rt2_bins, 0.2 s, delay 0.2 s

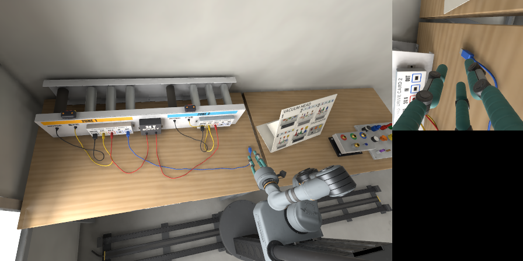R 391 136 68, 84 -12 -53, -40 -81 -43, 34. Base. Camera 119 667 1004, 43 -21 -88, -15 -98 16

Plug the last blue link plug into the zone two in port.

0 128 128 128 128 128 128 188 128 128 128
